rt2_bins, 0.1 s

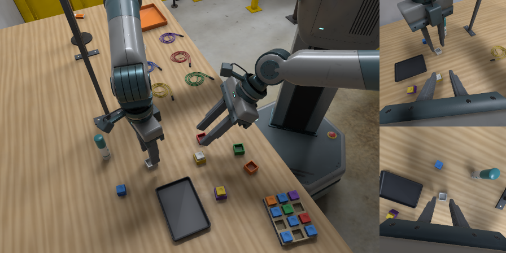R 630 -459 56, 0 0 -100, -62 -78 0, 42. L 552 -328 93, 27 -54 -80, -90 -44 0, 41. Camera 1004 -203 718, -58 -21 -78, -30 95 -3

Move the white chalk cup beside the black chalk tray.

0 129 128 121 128 128 128 171 128 128 128 128 128 128 173
